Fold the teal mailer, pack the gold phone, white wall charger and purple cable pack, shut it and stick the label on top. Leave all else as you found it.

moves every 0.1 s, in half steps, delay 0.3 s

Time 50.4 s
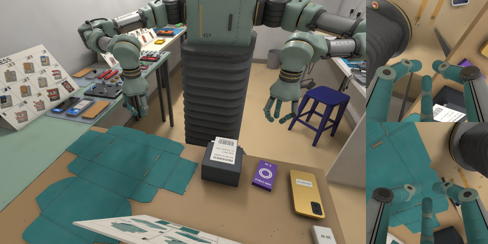C538 R453609406500600500598500518020t500482646i516509647m484509647e407549460 L579609389500600500565500424020t500518647i516491647m485491647e648548397

hold
hold
hold
R502498502
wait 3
B500498500
B501490501
B501477502
B502463504
R487500506500500498500 B502452504
B503445505
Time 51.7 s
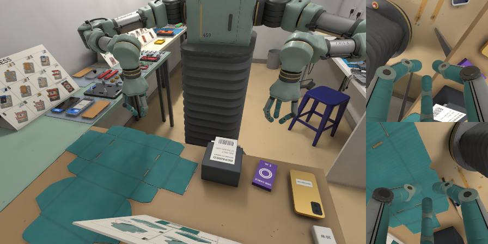C538 R453608406500600500598500518020t500482646i516509647m484509647e406549460 L578609389499600500565501424020t500518647i516491647m485491647e647548398

B503442505
B503443506
B503447505
B503454504
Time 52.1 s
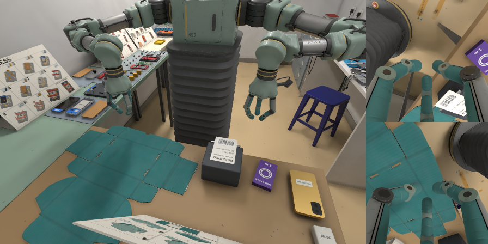C538 R434609411500600500598500519020t500482646i516509647m484509647e387549464 L559609395500600500566500425020t500518647i516491647m485491647e629548404

B502464503
B501477502
B500490501
hold
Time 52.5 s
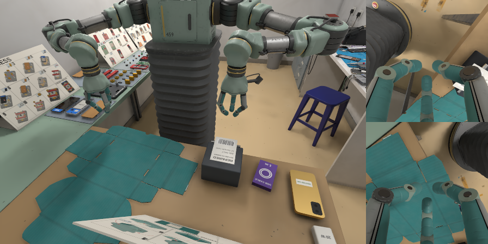C538 R413609416500600500598500521020t500482646i516509647m484509647e366549467 L538608402500600500567500426020t500518647i516491647m485491647e609548412

hold
hold
hold
hold
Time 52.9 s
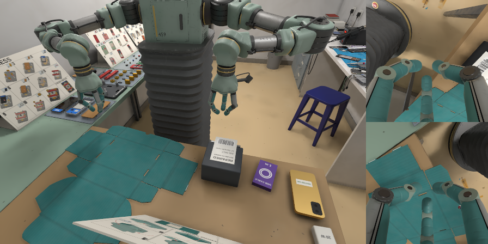C538 R408609417500600500598500521020t500482646i516509647m484509647e361549468 L533608403500600500567500426020t500518647i516491647m485491647e604548415

hold
hold
hold
hold
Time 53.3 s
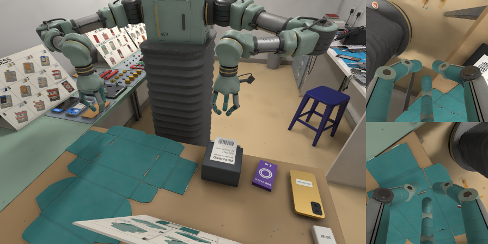C538 R409609416500600500598500521020t500482646i516509647m484509647e361549468 L534609403500600500567500426020t500518647i516491647m485491647e603548414

R484510477493500503500 L476506474496496501500
R464526451485500506500 L450514447489490502500
R447540428479500507500 L426522421485488506500
R439546419474500508500 L418524411485486506500
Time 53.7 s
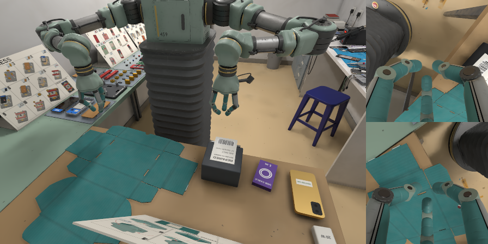C538 R408609417500600500598500521020t500482646i516509647m484509647e360549468 L534609403500600500567500426020t500518647i516491647m485491647e603548414

R437546414472500509500 L413524406483484507500
R437546414470500509500 L413524406482484509500
R437544414470500509500 L416524407482484509500
R437544416472500509500 L418526407482484509500
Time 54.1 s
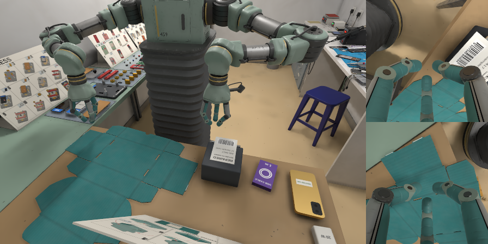C538 R400615404496599489598506521020t500482646i516509647m484509647e362555469 L522613390498600493572497431020t500518647i516491647m485491647e593552407

R442542421474500510500 L423526406482484509500
R451536433476500508500 L427528406482486509500
R471520458 L431526407484486509500
R489506484491500503500 L432526409484486509500
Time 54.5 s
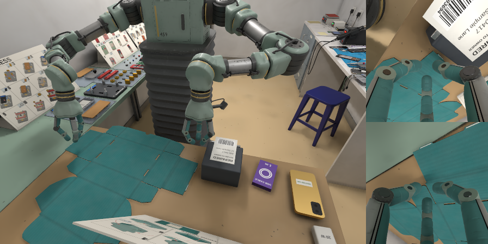C538 R388624387491595471597515519020t500482646i516509647m484509647e365564468 L505618371494598482580494440020t500518647i516491647m485491647e577558400

L434526410484486511500
L436528410484486511500
L441524417484488509500
R502498502 L451520431486490508500
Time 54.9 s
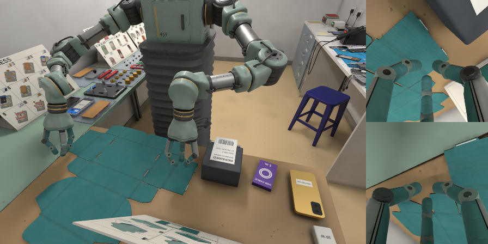C538 R381630377488592462596520517020t500482646i516509647m484509647e367569467 L491624352491596472585493448020t500518647i516491647m485491647e562564397

L471512457
L489504482495496503500
hold
hold
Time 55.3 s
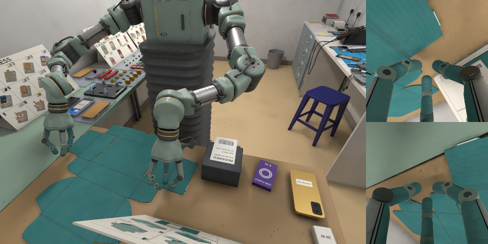C538 R381630377488591461596520517020t500482646i516509647m484509647e367569467 L479629336488592463590494456020t500518647i516491647m485491647e546568396

hold
hold
hold
L504496501
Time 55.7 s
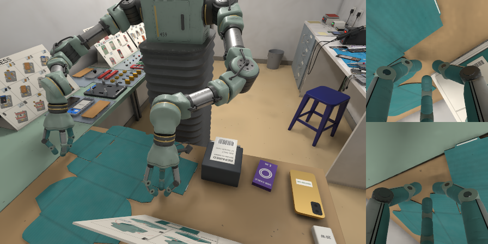C538 R381630377488591461596520517020t500482646i516509647m484509647e367569467 L478630333488592462590494458020t500518647i516491647m485491647e543569396

hold
hold
hold
R502514502 L502514502
R504530503 L501532504
